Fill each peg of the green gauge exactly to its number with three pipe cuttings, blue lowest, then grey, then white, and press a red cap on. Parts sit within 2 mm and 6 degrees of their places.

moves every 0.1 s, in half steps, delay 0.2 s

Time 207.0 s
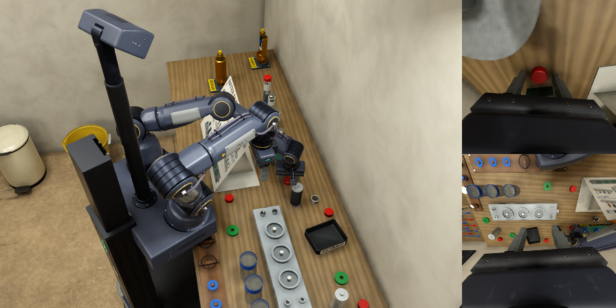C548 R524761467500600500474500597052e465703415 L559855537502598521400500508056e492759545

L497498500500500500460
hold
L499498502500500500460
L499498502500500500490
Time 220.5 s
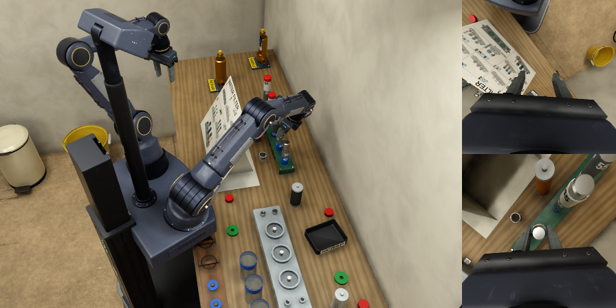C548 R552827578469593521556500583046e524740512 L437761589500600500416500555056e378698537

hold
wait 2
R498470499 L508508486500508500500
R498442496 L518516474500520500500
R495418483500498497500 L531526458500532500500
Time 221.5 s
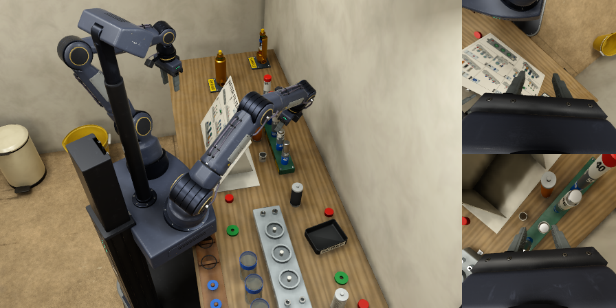C548 R550810572470594519552500585052e519727505 L444768580500600500433500574056e377698541

R474454398496478492500 L539534447500540500500
R474454398495478491500 L542534447498540499500
R473454399495478491500 L541534448498540499500
R472452396495478491500 L541534448498542499500
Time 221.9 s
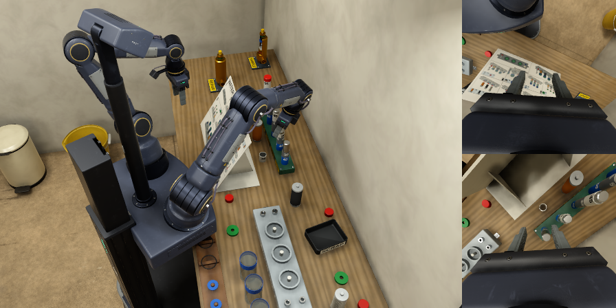C548 R544799549474596511537499593052e513712491 L454776568500600500461500592056e380697548

R474452398496478492500 L539534447501540498500
R476454399496478492500 L539532447501540498500
R474452398497478490500 L539532447500540500500
R474452398496476489500 L539534447498540499500
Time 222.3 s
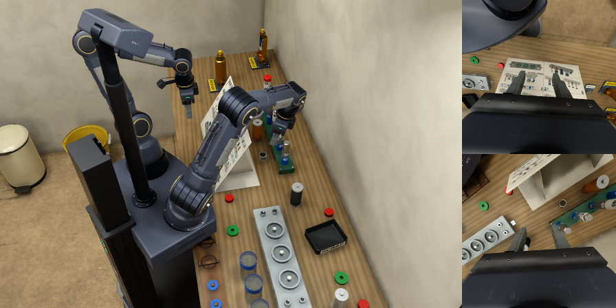C548 R539791531479598506524499597052e505701474 L461782559500600501485499599056e387696558

R474452398497476490500 L539534447498540499500
R476452399497478490500 L541534448500542500500
R476454402497478490500 L541534448500540500500
R475454403497478490500 L540534450498540499500e588516544
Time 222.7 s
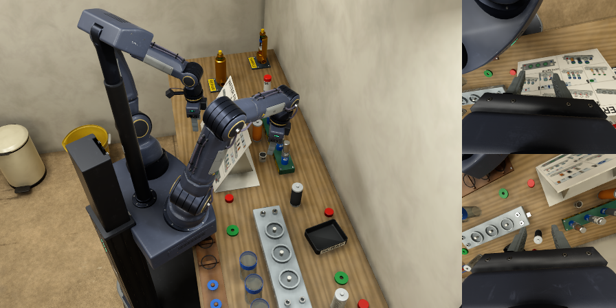C548 R534781511485599502508499600052e495696454 L469789549500600500514500599056e402697569

R473452399497478490500 L539534447500542497500e591520539
R473450399500478490500 L539534447501542498500e594522529
R474452400500478490500 L539534447500540500500
R476452402500478490500 L540534450500540500500
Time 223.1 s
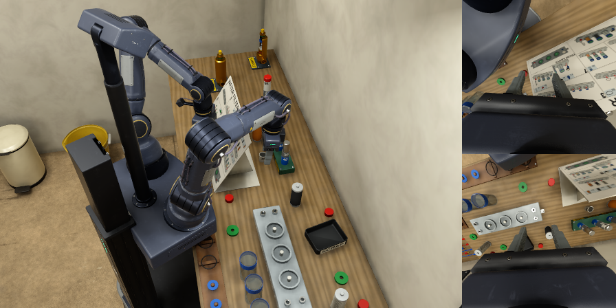C548 R529772491492600500492500600052e485697432 L478796538500600500542500591056e421701577

R475452406499478492500 L540534450498540499500
R478460419501482493500 L540534450500540497500
R481468437499486494500 L540534450498540499500
R489482463 L540534450500540500500
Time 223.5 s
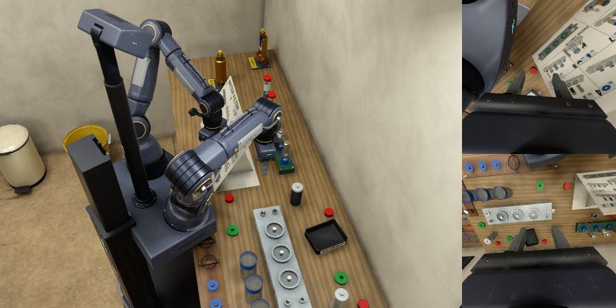C548 R525763472499600500478499598052e474704413 L486804528500600500566500575056e440706577

L539536451500540500500
R498496499500500500500 L536538452501540498500
L531538458500534497500
R497498500 L521548471498524499500
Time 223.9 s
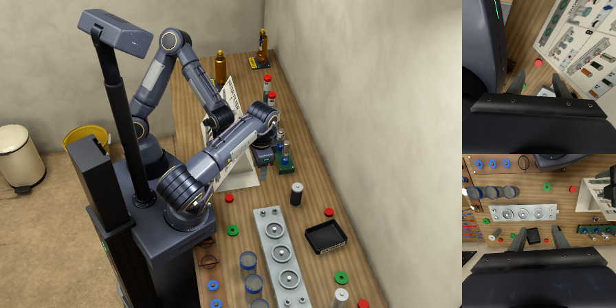C548 R524761468500600500475500597052e471707409 L496812516500600501586500551056e456714573

L508554486498512499500e542534492
L501538496
L497514500
hold
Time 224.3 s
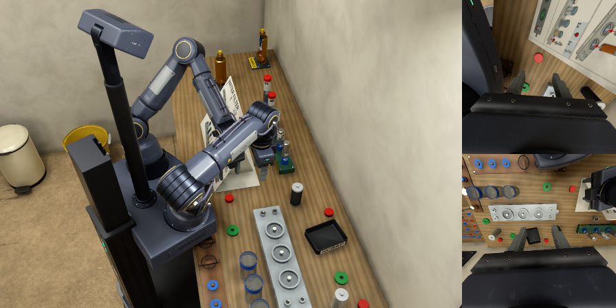C548 R524761468500600500475500597052e471707409 L498821513500600500590500543056e465720571

hold
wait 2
R496498502
R495498503
hold
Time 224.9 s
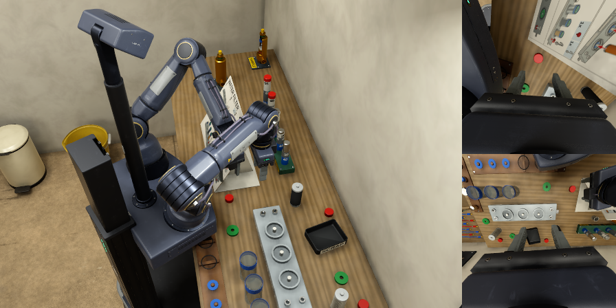C548 R524761468500600500475500597052e471707409 L498821513500600500590500544056e465720571

R496500502
hold
hold
L497528500
L497558500502500501500
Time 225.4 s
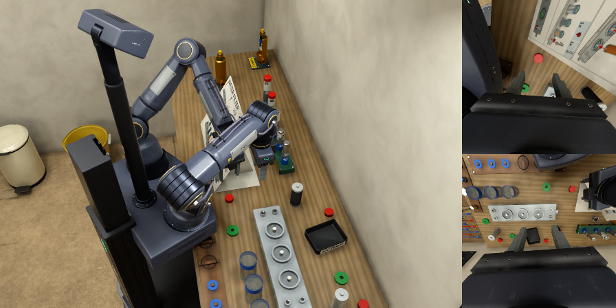C548 R523761468500600500475500597052e472707409 L498821513500600500590500544056e465720571

L496578499
L496582499
L494582501
L494582501e541548484
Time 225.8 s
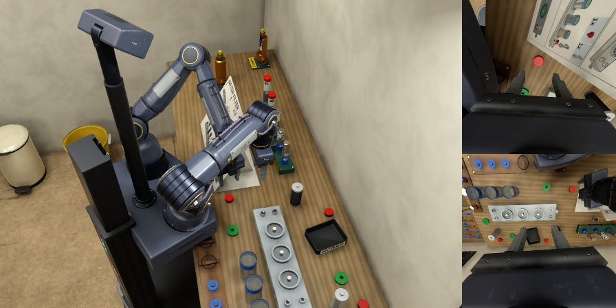C548 R523761468500600500475500597052e472707409 L498833513499600501590500544056e472726567

L497572500
L497562500500500500460
L497548500500500500460
L497536500500500500460
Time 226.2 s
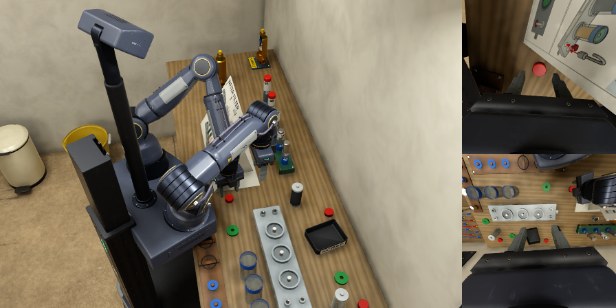C548 R523761468500600500475500597052e472707409 L497850513499600501590500544056e480735564

L497520500
hold
L497500500498500499460
L497498500498500499466
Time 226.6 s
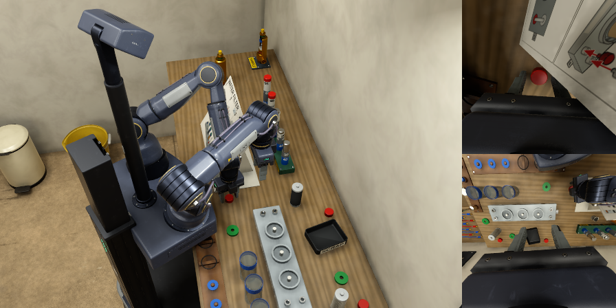C548 R523761468500600500475500597052e472707409 L497855513499600501590500544035e482738562

hold
hold
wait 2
R511516506500496497504 L497470500501500498500
R528536512500490497500 L497438500
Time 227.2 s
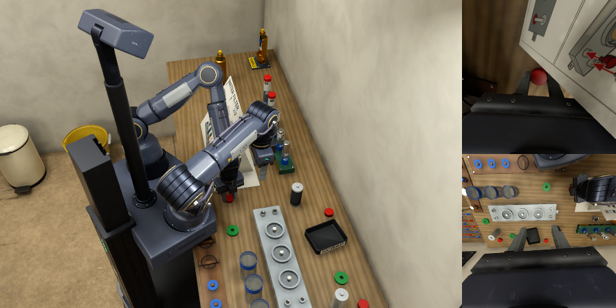C548 R523761468500600500475500597052e472707409 L497855513500600500590500544034e482738563

R548558520501484496500 L500406500
R560570524502482494500 L499394502
R566578527502482494500 L497384500e445446531
R566578527502480494500 L497384500
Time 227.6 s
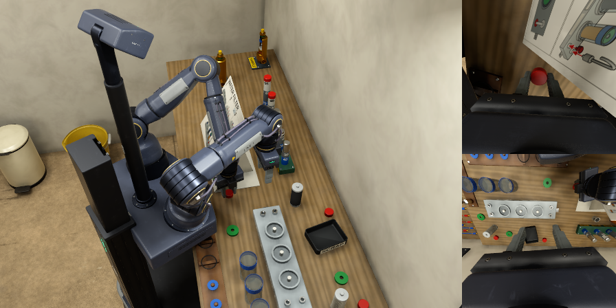C548 R531770471502600501467500594056e476702417 L498842513501600501590499544034e474727566

R567580528502480494500 L499382504
R567580528503480492500 L504384511500496500500
R567580528503480492500 L511388522500490500500
R567580528503480492500 L518392532502486501500
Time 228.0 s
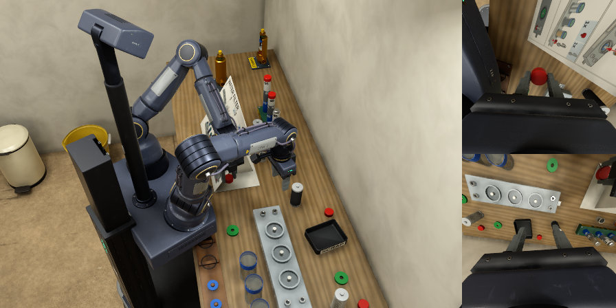C548 R545786476505600502455500589056e486696434 L498818514500600500590499544034e462717571

R570580528503480492500 L526396541500482500500e453476521
R570578528505480494500 L530404549500478500500
R569580529505480494500 L535414559500474500500
R569582529505480494500 L540428565500472500500
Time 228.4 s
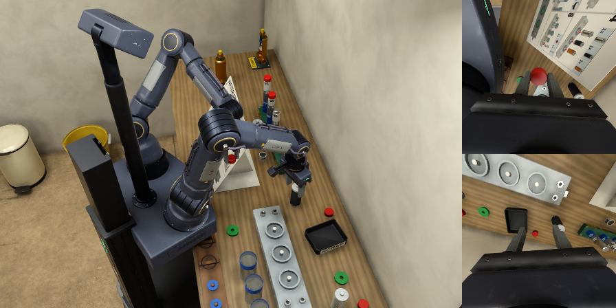C548 R559803481508600505443501582056e500697454 L502797521501600501585499553034e451711575

R569580529505480494500 L547452573500468500500
R567578528505480494500 L551474581500464500500
R567578528507480495500 L554490586500462500500
R568578531507480495500 L554500589501462498500
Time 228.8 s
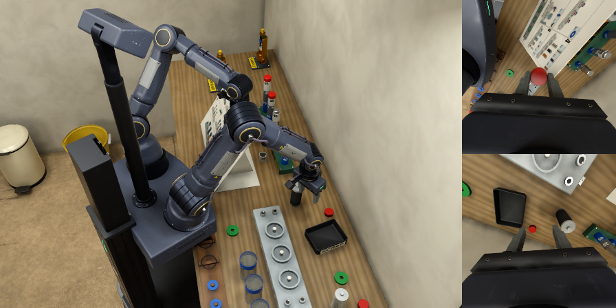C548 R574820487510599509432501573056e518707464 L511784535500600500572500570034e447710578

R569578529507480495500e574576523 L556510590501460498500
R564576528504480495500e569578519 L555518592501460498500
R557566525504482495500e558572510 L555526592500460500500
R542550521505488497500 L556528590500462500500
